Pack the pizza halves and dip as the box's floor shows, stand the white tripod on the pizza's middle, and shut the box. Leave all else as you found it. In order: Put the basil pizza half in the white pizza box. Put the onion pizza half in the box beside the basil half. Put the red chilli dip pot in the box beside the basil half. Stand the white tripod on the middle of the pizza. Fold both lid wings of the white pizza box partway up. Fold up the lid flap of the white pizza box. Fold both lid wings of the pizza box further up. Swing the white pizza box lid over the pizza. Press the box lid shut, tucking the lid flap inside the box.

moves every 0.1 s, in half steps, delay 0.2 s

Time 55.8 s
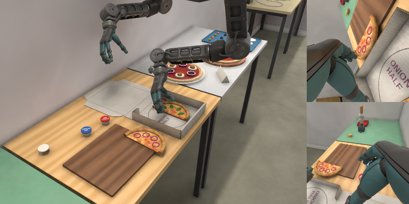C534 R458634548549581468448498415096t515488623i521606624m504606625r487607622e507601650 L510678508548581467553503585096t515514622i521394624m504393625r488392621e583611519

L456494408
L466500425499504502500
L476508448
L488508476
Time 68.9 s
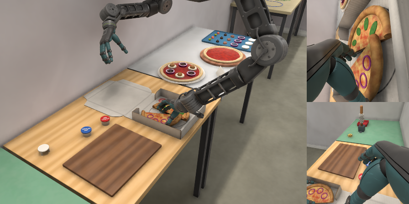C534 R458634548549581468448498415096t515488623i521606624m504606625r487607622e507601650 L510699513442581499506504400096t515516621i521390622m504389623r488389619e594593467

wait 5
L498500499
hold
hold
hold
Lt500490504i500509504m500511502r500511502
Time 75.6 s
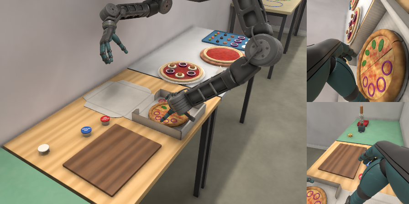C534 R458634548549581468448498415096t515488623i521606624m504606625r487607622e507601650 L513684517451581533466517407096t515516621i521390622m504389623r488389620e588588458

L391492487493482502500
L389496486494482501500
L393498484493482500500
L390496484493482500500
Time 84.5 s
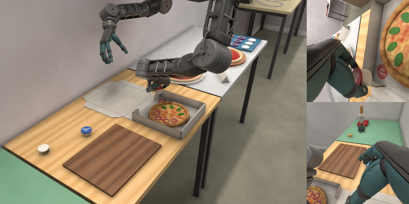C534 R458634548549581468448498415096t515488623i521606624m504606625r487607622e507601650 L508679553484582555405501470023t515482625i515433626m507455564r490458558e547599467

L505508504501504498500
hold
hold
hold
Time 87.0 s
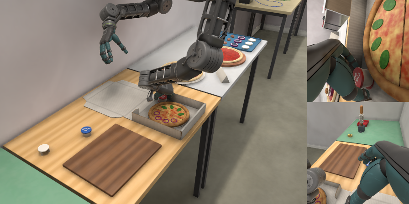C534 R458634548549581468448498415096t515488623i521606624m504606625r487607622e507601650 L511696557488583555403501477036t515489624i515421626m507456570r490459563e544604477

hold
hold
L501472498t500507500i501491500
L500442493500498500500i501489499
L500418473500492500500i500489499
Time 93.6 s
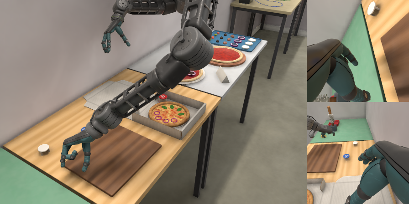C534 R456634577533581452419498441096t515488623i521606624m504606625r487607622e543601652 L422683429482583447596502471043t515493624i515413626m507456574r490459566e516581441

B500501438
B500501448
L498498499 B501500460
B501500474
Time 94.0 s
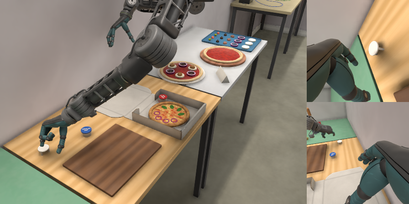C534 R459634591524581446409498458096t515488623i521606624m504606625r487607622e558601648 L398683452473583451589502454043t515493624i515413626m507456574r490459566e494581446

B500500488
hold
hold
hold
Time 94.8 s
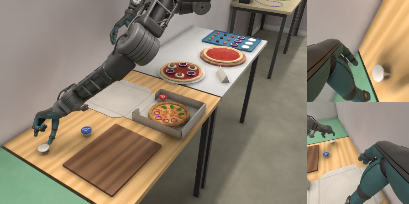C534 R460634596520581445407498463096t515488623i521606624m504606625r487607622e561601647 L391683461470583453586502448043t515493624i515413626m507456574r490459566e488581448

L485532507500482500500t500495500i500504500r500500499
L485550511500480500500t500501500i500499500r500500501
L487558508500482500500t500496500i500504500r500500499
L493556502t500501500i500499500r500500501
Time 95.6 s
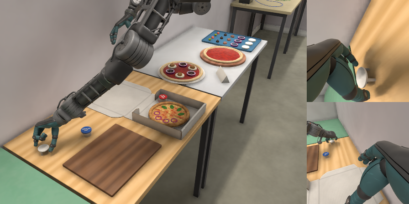C534 R461634596520581445407498463096t515488623i521606624m504606625r487607622e561601647 L388697462476583449592502460041t515492624i515415626m507456574r490459566e483592464

hold
hold
Lt500488500i500511500
hold
Lt500489500i500511500
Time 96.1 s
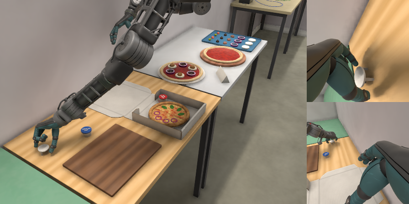C534 R460634596520581445407498463096t515488623i521606624m504606625r487607622e561601647 L388697462476583449592502460038t515490624i515417626m507456574r490459566e483592464

Lt500491500i500506500
Lt500502500i500502500
Lt501498499i501507499m500500499r500500498
Lm500500497r500500497
Lt500493499i500508499
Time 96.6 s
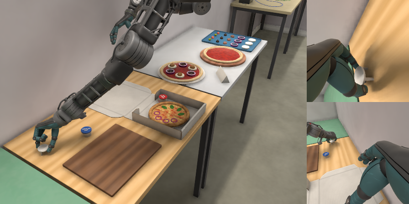C534 R460634596520581445407498463096t515488623i521606624m504606625r487607622e561601647 L388697462476583449592502460026t515482625i515425626m507456574r490459566e483592464

Lt500492499i500506499m500500497r500500497
Lm500500497r500500497
Lt500494499m500500497
L500496500m500500497r500499498
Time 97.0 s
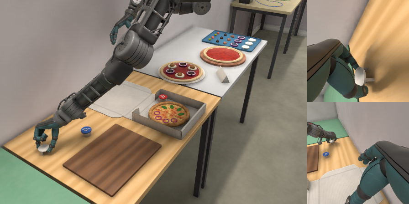C534 R460634596520581445407498463096t515488623i521606624m504606625r487607622e561601647 L388697462476583449592502460025t515482624i515427626m507456570r490459562e483592464

L499474502
L500446500
L510418503e517446423
L529410511500502500500e527440416
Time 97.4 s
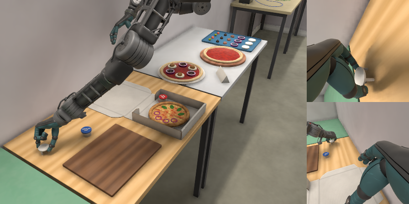C534 R461634596520581445407498463096t515488623i521606624m504606625r487607622e561601647 L388695462476583449592502460025t515482624i515427626m507456567r490459560e483591462

L560434529500504500500e542452429
L587468544500506500500e551474448
L603494553501506498500
L604500554500506500500
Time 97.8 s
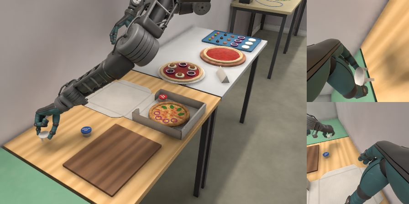C534 R460634596520581445407498463096t515488623i521606624m504606625r487607622e561601647 L396679466475583449591502459025t515482624i515427626m507456567r490458560e492580445

L602500550500506500500
L603502553500508500500
L601502552500508500500
L603502553500506500500e534496488
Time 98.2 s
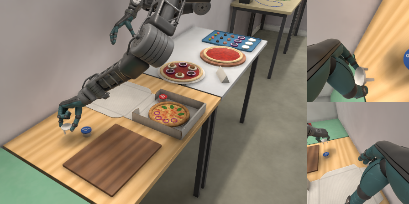C534 R460634596520581445407498463096t515488623i521606624m504606625r487607622e561601647 L416679476473583451589502455025t515482624i515427626m507456567r490458560e502579440

L604502551500506500500e530496490
L604500551500506500500
L604500551500506500500
L603502553500506500500
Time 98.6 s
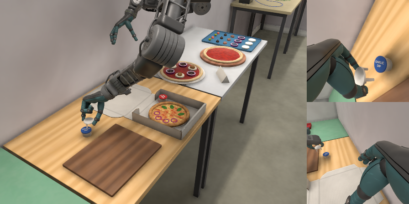C534 R460634596520581445407498463096t515488623i521606624m504606625r487607622e561601647 L437679486470583452587502450025t515482624i515427626m507456567r490458560e508578438

L603502553500506500500
L604502551500506500500
L604502551500506500500e526514509
L604502551498508499500
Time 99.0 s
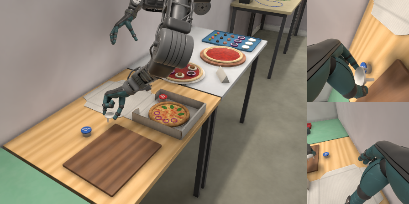C534 R460634596520581445407498463096t515488623i521606624m504606625r487607622e561601647 L457679497468583453585502447025t515482624i515427626m507456567r490458560e515581439

L601500552498508499500
L604502551501506498500
L604502551500506500500
L604500551500506500500
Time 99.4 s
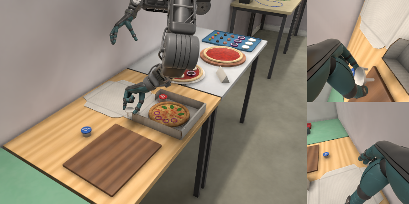C534 R460634596520581445407498463096t515488623i521606624m504606625r487607622e561601647 L478679507466583455582502443025t515482624i515427626m507456567r490458560e521584441

L604500551500506500500e532528528
L604500551500506500500
L601502552500506500500
L599504550500506500500
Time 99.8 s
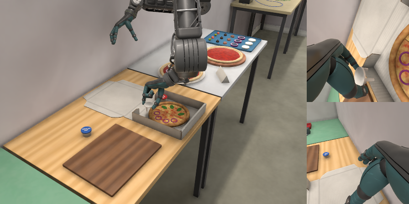C534 R461634596520581445407498463096t515488623i521606624m504606625r487607622e561601647 L499679517465583457580502440025t515482624i515427626m507456567r490458560e528590447

L577514537500506500500
L549524524
L520522510
hold
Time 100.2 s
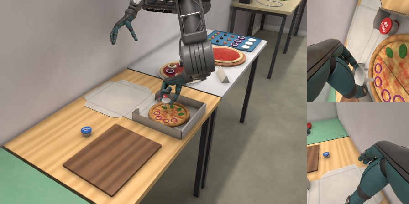C534 R461634596520581445407498463096t515488623i521606624m504606625r487607622e561601647 L516680526463583458577502436025t515482624i515427626m507456567r490458560e535595453

hold
hold
hold
L498518503
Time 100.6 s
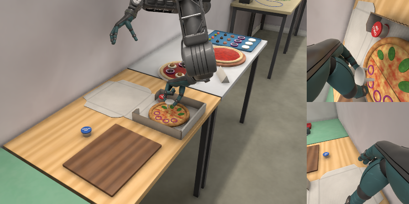C534 R460634596520581445407498463096t515488623i521606624m504606625r487607622e561601647 L518682526463583458577502436025t515482624i515427626m507456567r490458560e536595454

L496536505500500497500
L496548505
L499546502e492518521
L502538501
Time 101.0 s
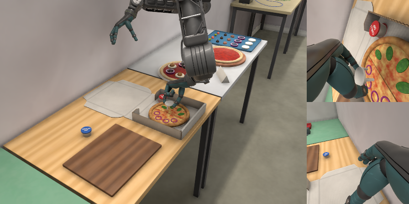C534 R460634596520581445407498463096t515488623i521606624m504606625r487607622e561601647 L517687527463583458577501436025t515482624i515427626m507456567r490458560e535597457

L502524501
L500512500
hold
hold
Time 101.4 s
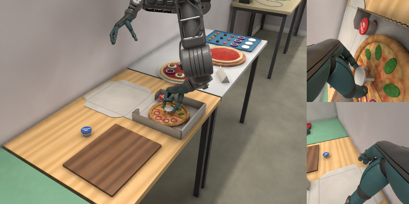C534 R460634596520581445407498463096t515488623i521606624m504606625r487607622e561601647 L517693527463583458577501436025t515482624i515427626m507456567r490458560e535600460

hold
hold
Lt500495500i501504500r500500499
Lt500502501i500495501m500500501
Lt500512502i500484501m500500503r500500501
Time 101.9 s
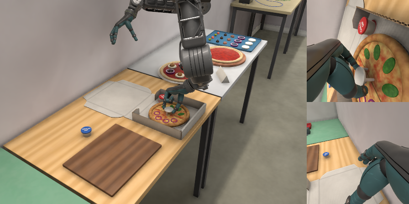C534 R460634596520581445407498463096t515488623i521606624m504606625r487607622e561601647 L517694527464583458577501436025t515482624i515427626m507456567r490458560e534600460

Lt500524500i500472499m499500506r500501504
Lt500525498i500473497m499500506r500501506
Lt500518498r500501505
Lt500509498m500500502
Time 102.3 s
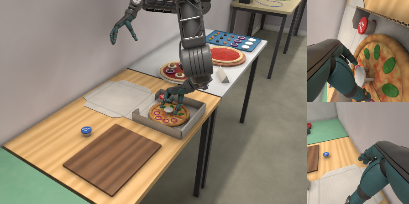C534 R460634596520581445407498463096t515488623i521606624m504606625r487607622e561601647 L517694527464583458577501436060t515503625i515400626m506456572r490459563e534600460

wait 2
Rm500499500
Ri498500500m500485500r500492501
Ri496500500m500453485r500462496
Ri495500500m501445465r502437471
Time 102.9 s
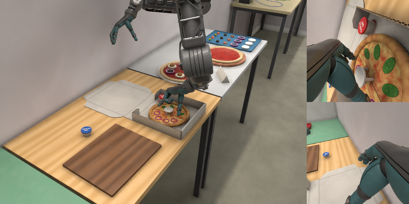C534 R460634596520581445407498463096t515488623i521606624m504605625r487607622e561601647 L517694527464583458577501436071t515512623i515394624m506456574r490460566e534600460

Rm502458453r502447450
Ri498500500m502482464r503473454
Rr501495473
Rr500500491
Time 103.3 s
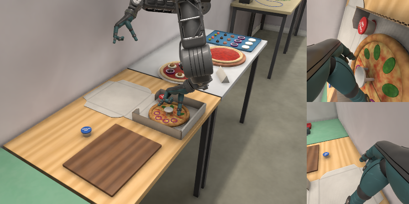C534 R460634596520581445407498463072t515488623i516604624m505546585r489541584e561601647 L517694527464583458577501436071t515512623i515394624m506456574r490460566e534600460

Rr500501495
Rt500511501i500489501 L500486500t500489501i500511501
L501460498
Rt500513501i500487500 L502428497t500487500i500513500
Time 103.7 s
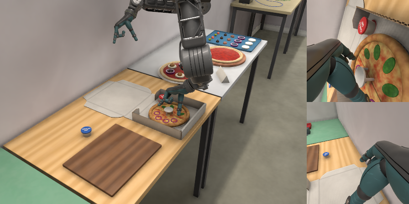C534 R460634596520581445407498463071t515488623i515605624m506543575r490540567e561601647 L517694527464583458577501436071t515512623i515395624m506456574r490460566e535599459

Rt500510497i499487489 L503404492t500490496i500513489
Rt500511490i500486484 L503402492t500489490i500514484
Rt501513483i501490485 L503416492t501488484i501511485e498470466
Ri501497493 L501444496t501490486i502510492
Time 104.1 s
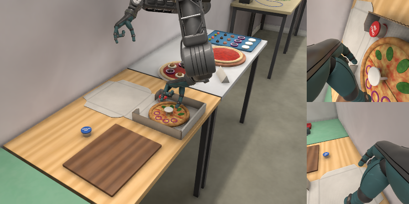C534 R460634596520581445407498463044t515505623i515584620m506543575r490541566e561601647 L518679526464583458577501436043t515495622i515416619m506456574r490460566e536593451

Ri500499497 L500474497t501489491i502510497
Rt499501500i500499499 Lt501490497i502511500
Rt499504500i500495498m500500498r500500498 Lt501488499i500505500
Rt500500499i500500499m500501500r500499500 Li500505500
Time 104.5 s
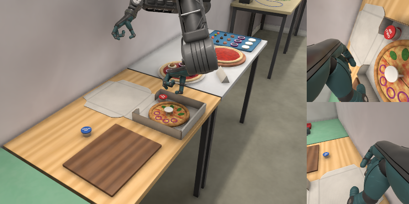C534 R460634596520581445407498463030t516516608i516578608m506543575r490541566e561601647 L518669525464583458577501436023t516481607i517429608m506456574r490460566e535590449

Rt500500498i500501500r500500501 Lt500501500i500501499
Rm500500501 Lt500504499i501505498m500500498r500500498
Lt500501500i500502500m500500501r499500500
L502500501498502499500t500497500m500500501r500500501
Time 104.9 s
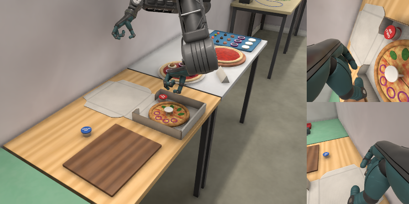C534 R460634596520581445407498463029t516516607i516577607m506544574r490540566e561601647 L518669525464583458577501436013t517473607i518434607m506456574r490460566e535591449

L506502505496504495500
L510506510493506490500t500499500i500501500e512502504
L515510513490510483500i500501500e519502504
L523512517488514479500t500499499i500502499r500500499e525500506
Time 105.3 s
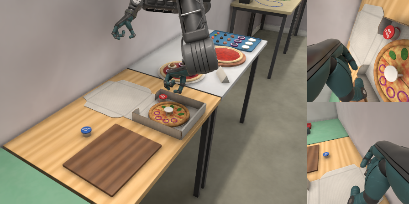C534 R460634596520581445407498463029t516516607i516577607m506543574r490541566e561601647 L519669526465583457576499435011t517472606i518436608m506457574r490460566e536591449

L527512520487520473500t501497499i501503499m500500497r500500497e527498507
L532512528487524471500t500498500i500499500m500499500r499500500e532498511
L534510532491528469500m500500501r500500501e536498512
L536508536495530466500e541496512
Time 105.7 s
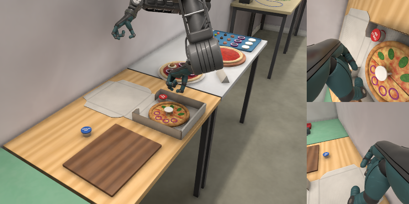C534 R460634596520581445407498463029t516516607i516577607m506543574r490541566e561601647 L523671529471584454569484429009t517471606i518437607m506457574r490460565e540591450

L537504537498534466500e545492513
L535498543502536467500e547490514
L533494546507538470500e549488514
L526488546513538475500e549484514
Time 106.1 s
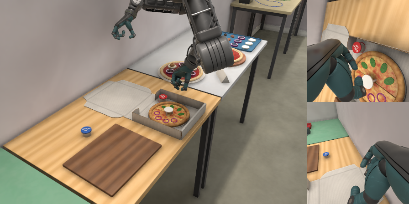C534 R460634596520581445407498463029t516516607i516577607m506543574r490541566e561601647 L531673537482587455544466417009t517470606i518436608m506457575r490460566e550590453

L519484546520538480500e551480512
L511480543522534487500e551478512
L503478540523530492500e548478513
L497476535524528498500e547476514
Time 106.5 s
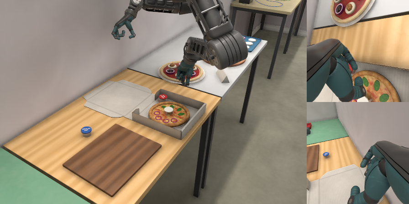C534 R460634596520581445407498463029t516516607i516577607m506543574r490541566e561601647 L536671547487594468515470406009t517470606i518436608m506457575r490460566e560586456

L489474529525524503500e543472512
L483476523522520507500e541474512
L480476517520516510500e535474510
L477480511518512513500e531476508
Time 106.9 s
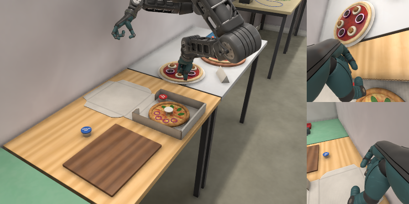C534 R460634596520581445407498463029t516516607i516577607m506543574r490541566e561601647 L535666554484598487497486401009t517470606i518436608m506457575r490460566e569581459

L478480506515508513500e528476506
L479484502511506513500e522482507
L483486500507504510500e518484506
L487492498504502508500e514488505
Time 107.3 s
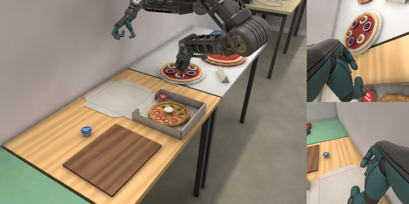C534 R461634596520581445407498463029t516516607i516577607m506543574r490541566e561601647 L530662557475597500490497400009t517470606i518436608m506457575r490460566e574577460

L494494498504502505500e509490501
L496498499
hold
hold
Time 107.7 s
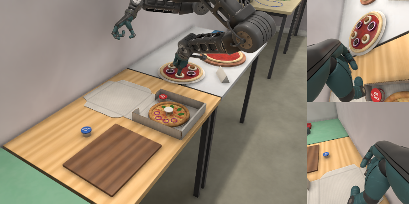C534 R460634596520581445407498463029t516516607i516577607m506543574r490541566e561601647 L528660557471596503489500401009t517470606i518436608m506457575r490460566e576575461

L502500501
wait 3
R497502500502500501500
R491512499505502504500
R480524497508504506500e490504507
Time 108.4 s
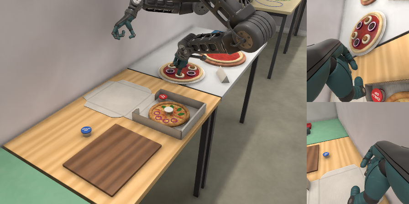C534 R460634596520581445407498463029t516516607i516577607m506543574r490541566e561601647 L528660557471596503489500401009t517470606i518436608m506457575r490460566e576575461

R469536495515506511500e481506516
R459548495521506515500e475508521
R452556492526506522500e470510520
R447560491529504528500e466510522
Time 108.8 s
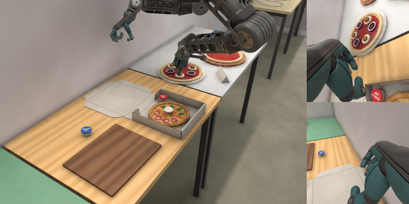C534 R456639596514586451406496466029t516516607i516577607m506543574r490541566e558602649 L528660557471596503489500401009t517470606i518436608m506457575r490460566e576575461

R445560487531498535500e464508526
R449556482534492542500e460508528
R453550473533486549500e458506531
R463544466531478552500e458504531
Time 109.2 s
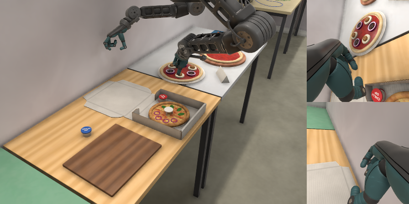C534 R444652594496595469408484465029t516516607i516577607m506543574r490541566e550604654 L528660557471596503489500401009t517470606i518436608m506457575r490460566e576575461

R476540458530470554500e456502530
R492536450525460553500e458500531
R511534444522454551500e458498531
R529532444519450546500e460496530
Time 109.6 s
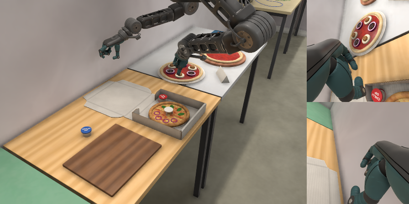C534 R436660587465593486425463445029t516516607i516577607m506543574r490541566e542605660 L528660557471596503489500401009t517470606i518436608m506457575r490460566e576575461

R543534448516448539500e464494528
R552536456514448532500
R554536467511454525500
R549532477510462517500
